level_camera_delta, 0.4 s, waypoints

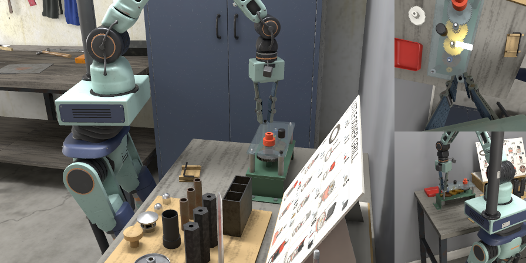R 191 515 1339, -1 100 0, -98 -1 -18, 20. Base. Camera 672, -2 38 92, 100 5 0

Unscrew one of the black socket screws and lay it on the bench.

R499501500499599500500 B500500500
